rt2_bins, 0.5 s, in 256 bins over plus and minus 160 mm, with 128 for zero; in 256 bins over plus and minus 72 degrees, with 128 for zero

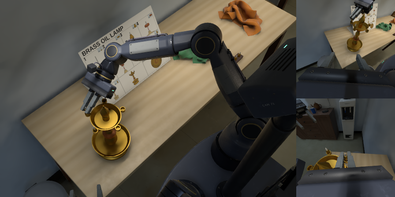R 504 190 280, -14 82 -55, 99 16 0, 10. L 269 375 288, 69 -44 -58, -53 -85 0, 69. Base. Camera -48 428 1199, 39 -39 -84, -70 -71 0

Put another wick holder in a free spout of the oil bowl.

0 128 128 120 128 128 128 255 128 128 128 128 128 128 95 128 128 128
